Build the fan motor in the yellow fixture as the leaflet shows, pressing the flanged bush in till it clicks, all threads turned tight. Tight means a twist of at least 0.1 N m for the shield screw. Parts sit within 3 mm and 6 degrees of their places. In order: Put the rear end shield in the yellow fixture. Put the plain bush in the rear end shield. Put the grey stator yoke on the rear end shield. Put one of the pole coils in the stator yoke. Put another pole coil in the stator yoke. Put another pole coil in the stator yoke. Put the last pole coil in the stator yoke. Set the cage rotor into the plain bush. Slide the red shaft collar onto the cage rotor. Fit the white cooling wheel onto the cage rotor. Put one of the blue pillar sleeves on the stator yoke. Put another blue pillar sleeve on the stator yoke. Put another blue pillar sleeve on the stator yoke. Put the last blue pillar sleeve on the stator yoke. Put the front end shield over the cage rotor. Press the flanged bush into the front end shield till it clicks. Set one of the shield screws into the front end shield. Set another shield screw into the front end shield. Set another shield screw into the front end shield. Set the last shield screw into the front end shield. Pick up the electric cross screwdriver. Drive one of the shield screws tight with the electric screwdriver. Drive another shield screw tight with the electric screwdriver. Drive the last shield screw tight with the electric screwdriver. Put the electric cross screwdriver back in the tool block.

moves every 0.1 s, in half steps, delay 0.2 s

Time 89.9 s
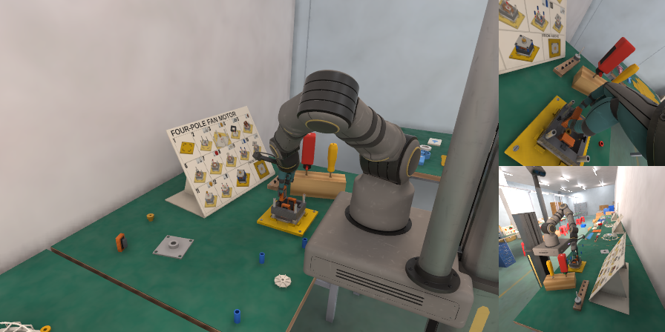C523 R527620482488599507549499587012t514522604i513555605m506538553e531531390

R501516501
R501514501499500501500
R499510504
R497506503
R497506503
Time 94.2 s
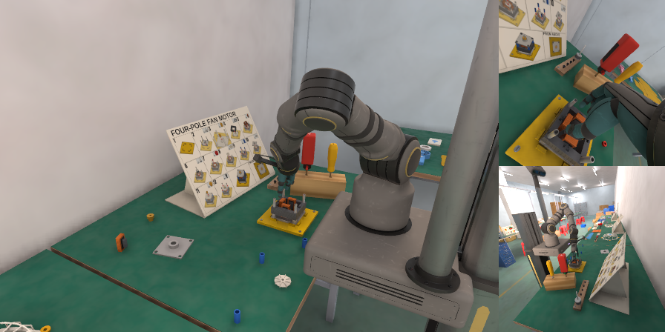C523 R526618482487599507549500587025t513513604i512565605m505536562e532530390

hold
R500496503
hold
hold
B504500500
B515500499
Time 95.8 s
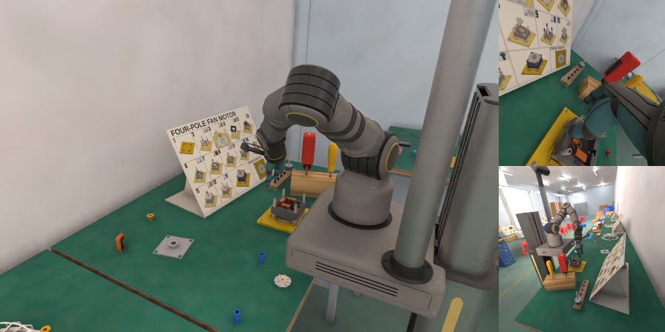C523 R517615488487599508549500587025t513513604i512565605m505536562e524530394

R429506464501494504500
R408508451501492504500
R392508444503490506500
R384510439503490506500
R379510437503488508500
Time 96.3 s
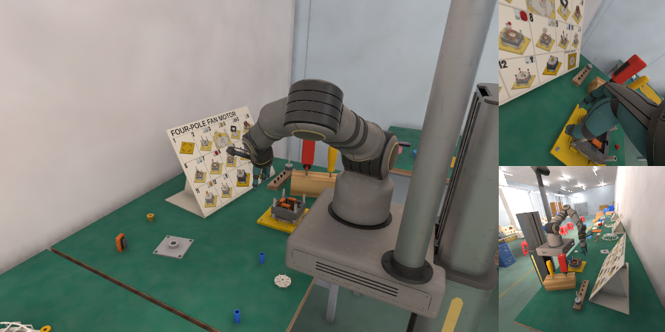C523 R502616480485598508545500589025t513513604i512565605m505536562e525536386

R381512436503486508500
R379510437501484510500
R381510436501484510500
R379510437503484511500
R379512437503484511500
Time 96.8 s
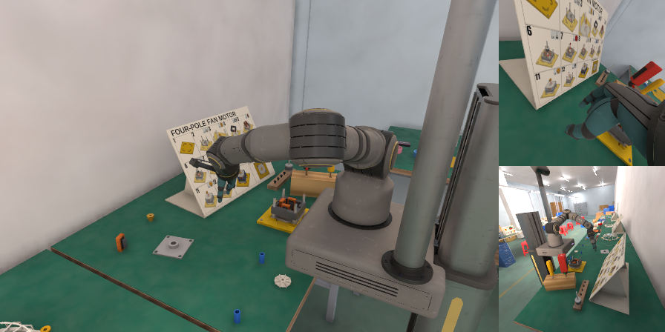C523 R476618466478597509536500593025t513513604i512565605m505536562e526546380

R379510437501486510500
R379510437501486510500
R379510437501486510500e475546511
R379510437501484510500e472548517
R381510439501486510500
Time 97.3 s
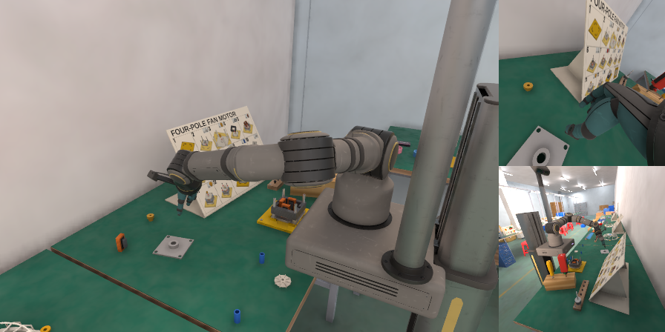C523 R449621452470595508526500597025t513513604i512565605m505536562e521555381

R385510440500488508500
R395508447500490508500
R409506455500490506500
R429504467500492506500
R450502476
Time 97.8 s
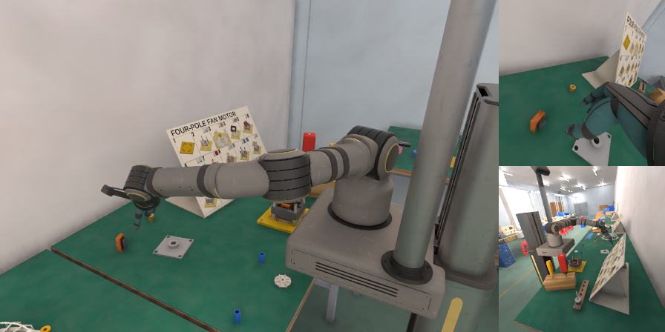C523 R424623439465593507518500598025t513513604i512565605m505536562e513565389

R470500487
hold
hold
hold
hold
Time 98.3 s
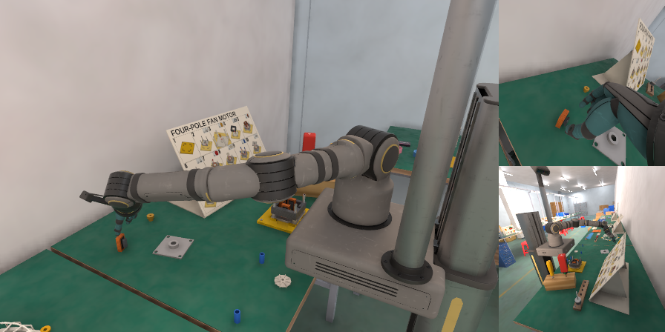C523 R418624435463593506516500599025t513513604i512565605m505536562e510567394

B504501500
B515502500
B525503500
B527504499
B518503499
hold
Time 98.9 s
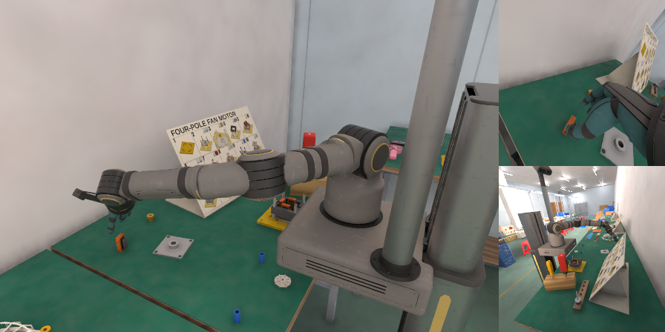C523 R409624439463593506516500599025t513513604i512565605m505536562e502567397

hold
hold
hold
R511500497
R525498491
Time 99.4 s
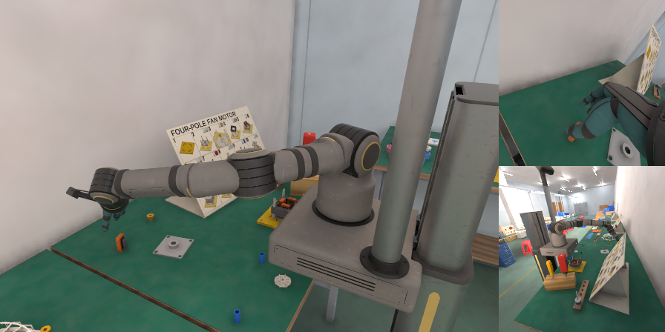C523 R408624439463593506516500599025t513513604i512565605m505536562e500567398

R538498487
R542498486
R538500487
R530500490
R518500496
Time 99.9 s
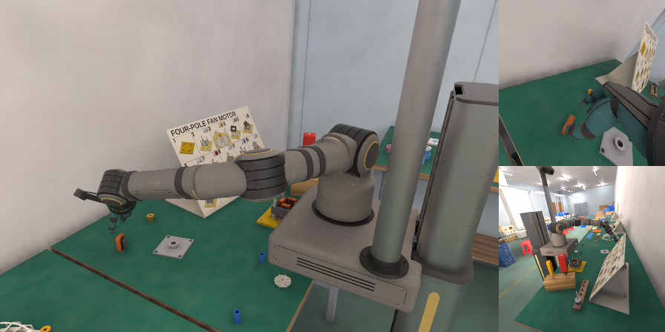C523 R415623436463593506516500599025t513513604i512565605m505536562e506565390

hold
hold
hold
R490512510
R480524517
R476542521
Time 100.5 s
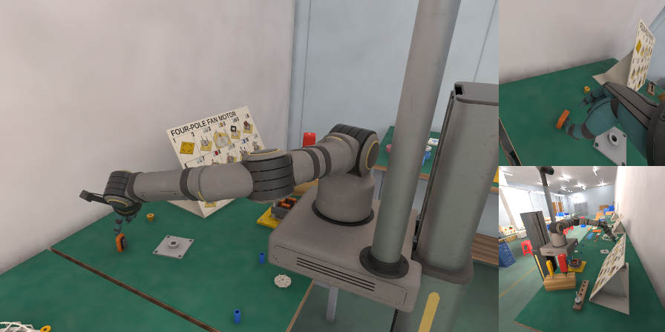C523 R417624435463593506516500599025t513513604i512565605m505536562e507564388

R479548519
R487548513
R493538507
R499524504
hold
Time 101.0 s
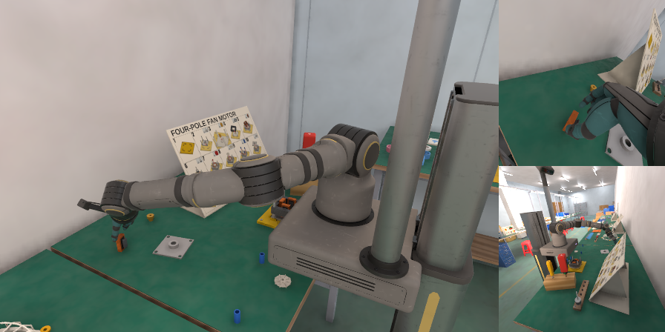C523 R413633439464593506516500599025t513513604i512565605m505536562e503570394

hold
R501500501
Rt500503500i500497500
Rt500509500i500491500
Rt500502500i500497500
Rt500507499i501494499m500500499
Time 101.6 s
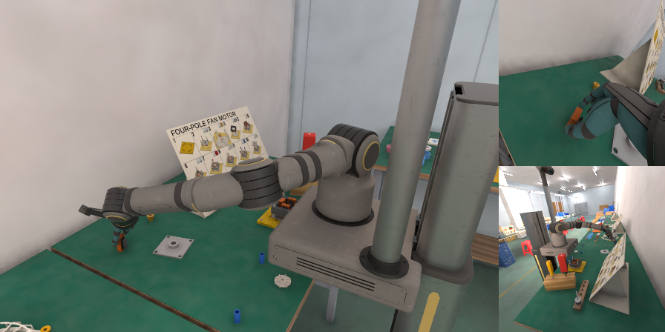C523 R413635439463593506516500599023t513514604i512564605m505536562e503571394

Rt500503500i500496500m500500501
Ri500495500
Rt500500501i500496500m500500501
Rt500503499m500500499
Rt500509498i501493498m500500498
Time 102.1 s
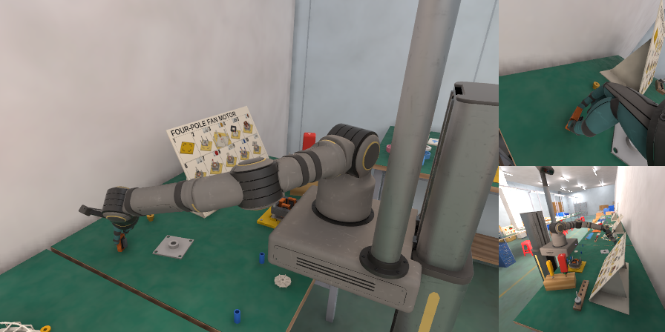C523 R413635439463593506516500599014t513520605i513557606m505536563e503571394

Rt501514496i502489496m500500497
Rt501512497m500500497
Rt501514496i501487496m500500497
R500500500t501513497m500500497
hold
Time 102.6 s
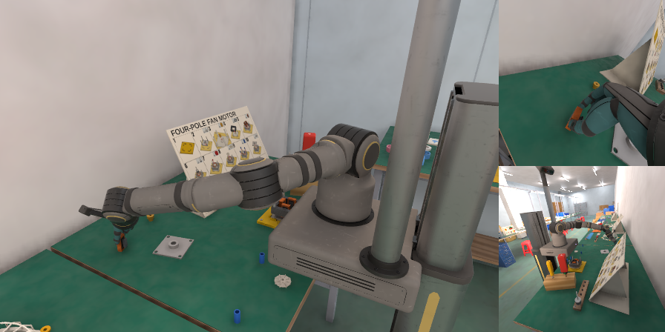C523 R413635439463593506516500599011t513522604i513555605m505536559e503571394

Rm500500497
hold
hold
R501484501m500500498
R501466501
R500448503
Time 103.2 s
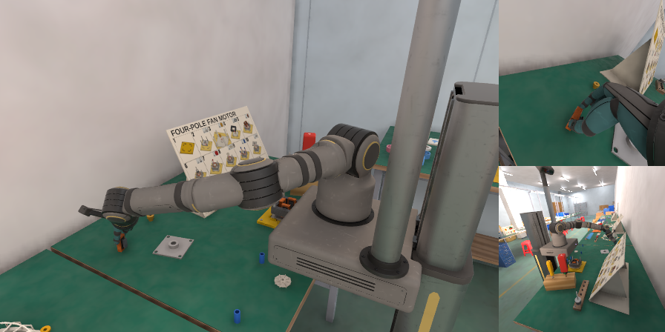C523 R413635439463593506516500599011t513522604i512556605m505536555e503571394

R500442503m500501499
R500446503
R501456501
hold
R501488501
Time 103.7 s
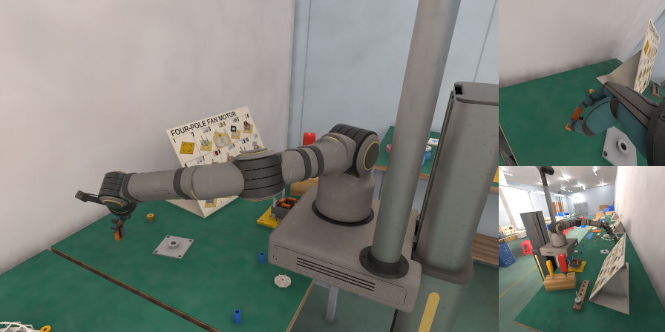C523 R413624439463593506516500599012t513522604i512556605m505537553e503565393

hold
hold
hold
B497498500
B489491500
B478482500
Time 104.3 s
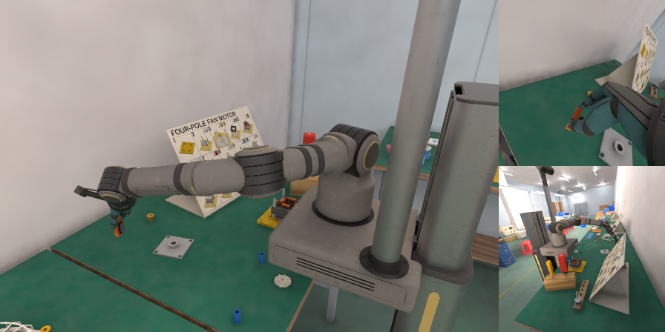C523 R413623439463593506516500599012t513522604i512556605m505537553e504564393

B467474501
B459467501
B454462501
B452461501
B453462501
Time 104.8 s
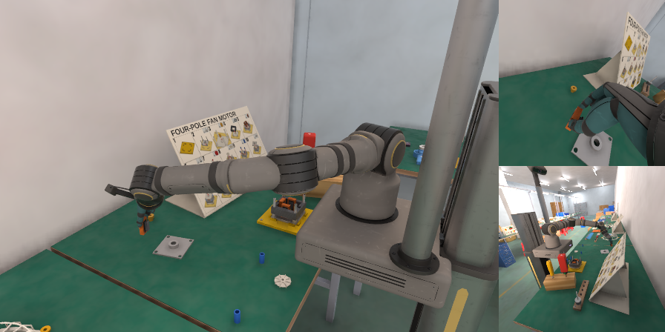C523 R435623443463593506516500599012t513522604i512555605m505537553e526564396

B458466500
B465472500
B475481500
B487490501
hold
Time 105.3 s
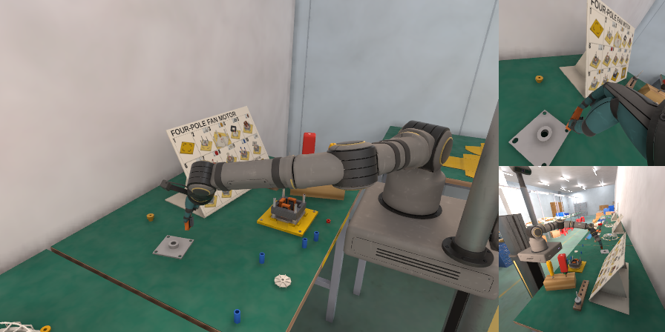C523 R461622447463593506515500599012t513522604i512555605m505537553e551564401

hold
hold
hold
hold
hold
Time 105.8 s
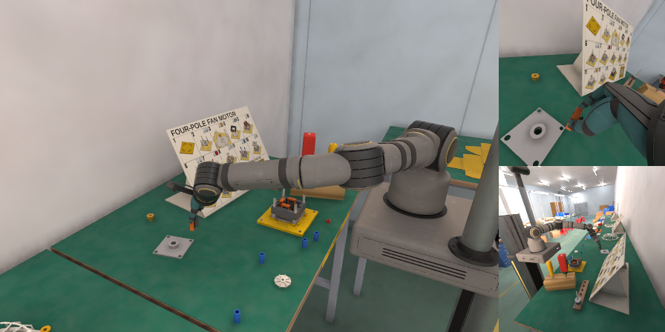C523 R462623447463593506515500599012t513522604i512555605m505537553e552564401

R507480504500502500500
R518462510500504500500
R544448518500506500500
R572450529500510500500
R596458539500514500500
R610470545500516500500
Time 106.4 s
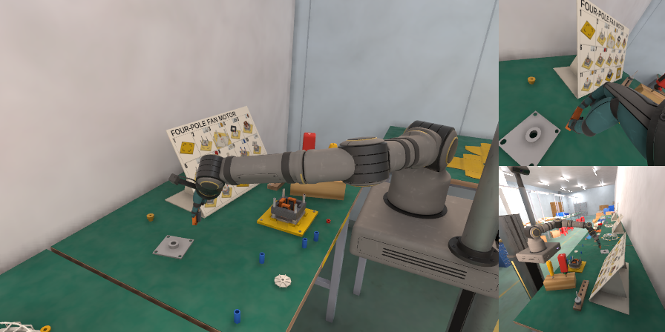C523 R466616449463593507517500598012t513522604i512555605m505537553e556558397

R618480549501518499500
R622486551500518497500
R622488551500520497500e554472469
R622488551501520499500
R620490552501520499500
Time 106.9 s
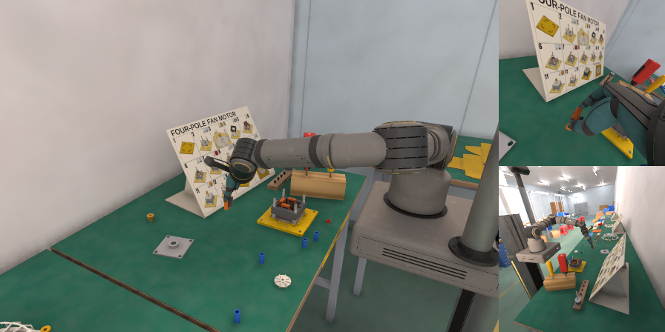C523 R490611458464593511529500596012t513522604i512555605m505537553e568548388

R620488552501520499500
R620490552500520497500
R620492552500518497500
R618498549501518499500
R610508548501514499500
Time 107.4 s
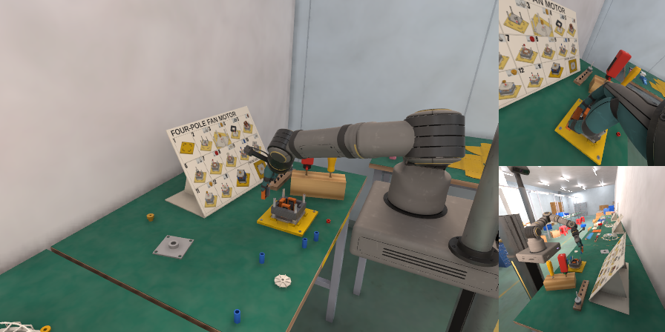C523 R516609469466593516542500591012t513522604i512555605m505537553e578543385

R584530535501512499500
R554548525
R527554513
R510546507
R503528503
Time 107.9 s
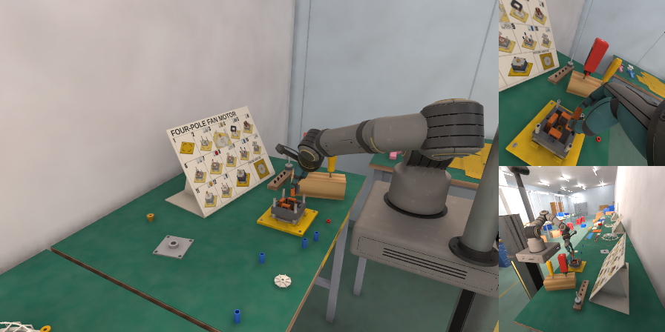C523 R535614477469593519550499587012t513522604i512555605m505537553e580541385

hold
hold
hold
R499506501
R497512503
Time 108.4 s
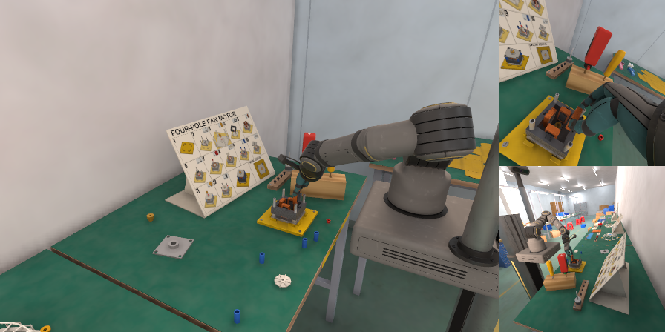C523 R536619477469593520550499586012t513522604i512555605m505537553e578542385

R497516503499500501500
R497516503
R499516501
R499514501
R501510501
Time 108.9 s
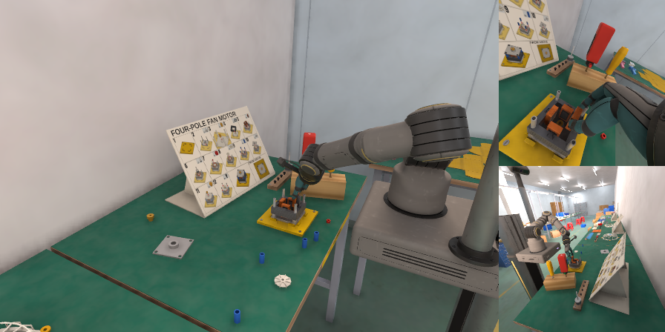C523 R536622477468593519550499586012t513522604i512555605m505537553e577543386

R503506500
R503504500
R503506500
R501506501t501514496i502488497
R501506501
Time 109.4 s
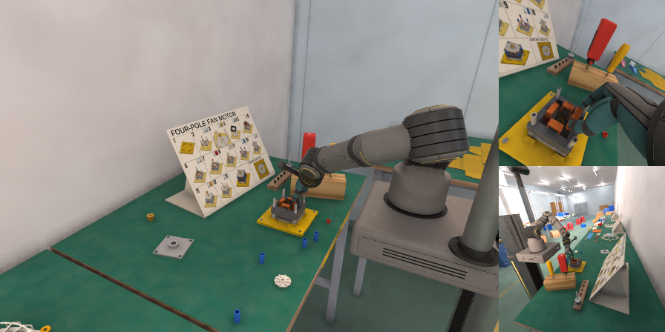C523 R536624477468593519550499587012t513522604i512555605m505537553e576544386

R500506503
R500506503
R500506503
hold
hold
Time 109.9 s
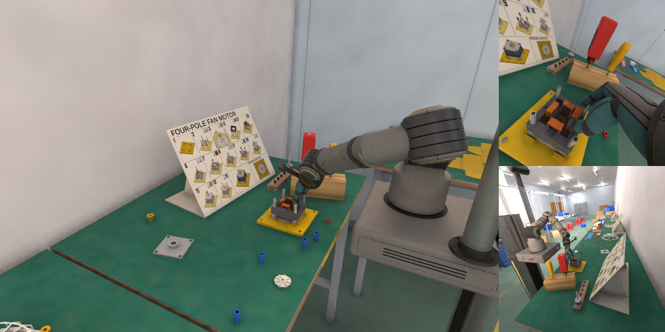C523 R536625477468593519550499587011t514523604i513556605m505537553e576544386

R500500500
R501498499
R503498500500496500500
R503500503500492500500
R501500504500498500500
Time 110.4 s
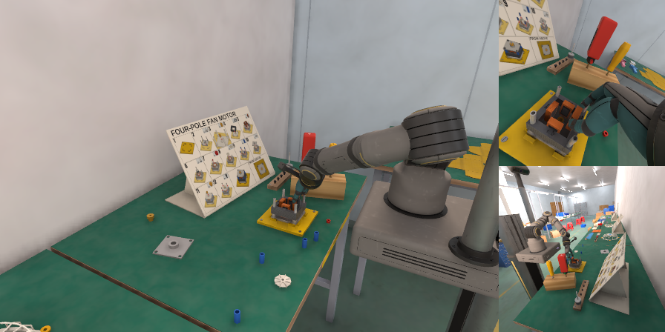C523 R536624476468593519550499587011t514523604i513556605m505537553e576544386

R500502506500508500500
R497502506500514500500
hold
R497500503500498500500
R496500501500486500500
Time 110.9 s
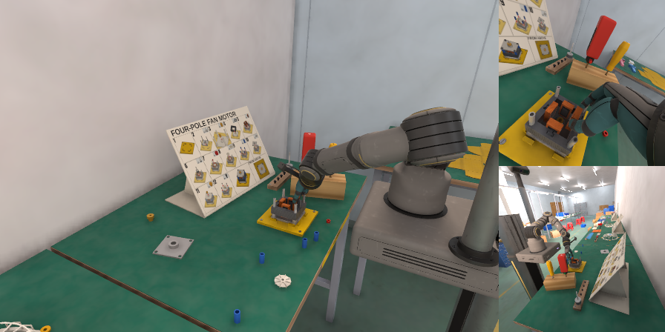C523 R536625477469593520553499585011t513523604i513556605m505537553e575545385

R497500500
R499500499500496500500
R501500499500508500500
R501500499500514500500
R503500500
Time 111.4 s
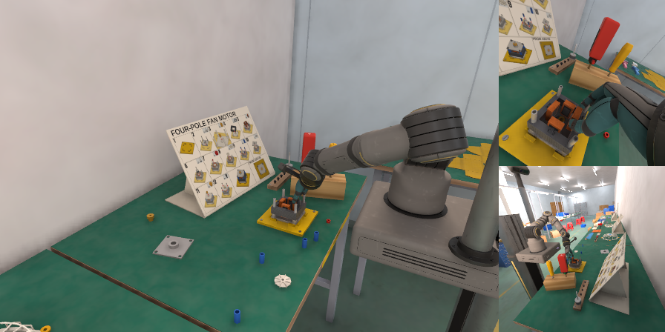C523 R536625477468593519549499587011t513523604i513556605m505537553e576544386

R503500500499500499500
R501502501499494499500
R499502504
hold
hold
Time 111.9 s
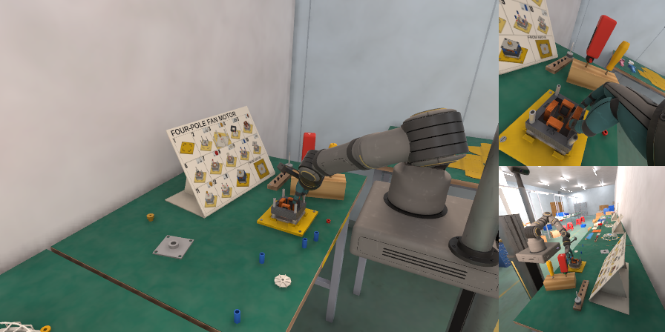C523 R536625476469593519551499586011t512523604i513556605m505537553e576545385

hold
R501506501
R501514501
R500520503
R500520503
R500518503
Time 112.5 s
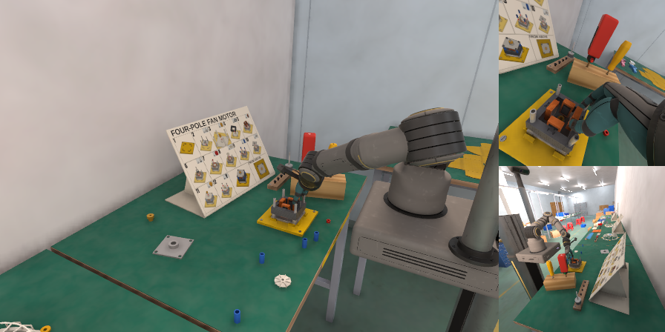C523 R536627476469593519551499586011t512523604i513556605m505537553e575545386

R500516500
R500514500t499512497
R500512500500500500500t499509498i501490498
Rt499503499i500496499
Rt500499500i500501500
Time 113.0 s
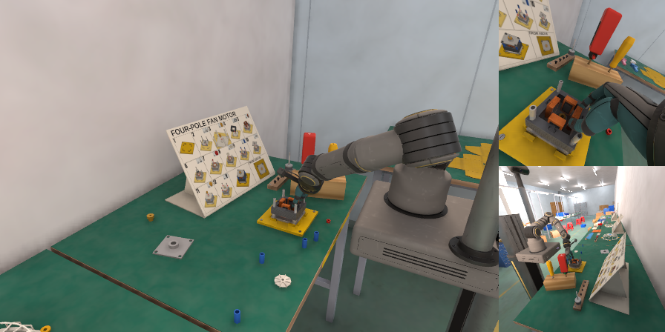C523 R536629477469593519551500586011t514524604i513556605m505537553e573545386

Rt500498500
Rt500497500i500502500
Rt499496500i499503500
Rt499494500i499505500
Rt499493499i500506499
Rt498492499i499507499
Rt498490500i499507499
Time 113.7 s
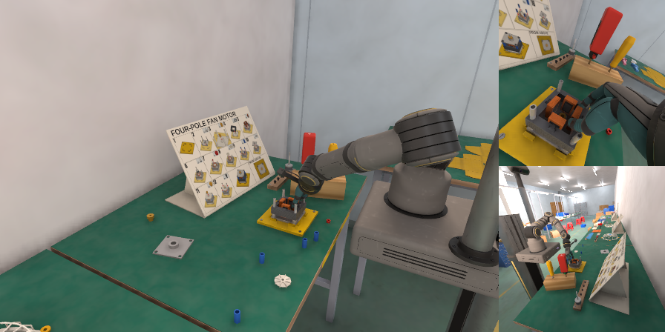C523 R536629477468593519550500586012t515523604i513558606m505537553e573545387

Ri499507500
Rt496490501
Rt496490500i498505500
Rt496490500
hold
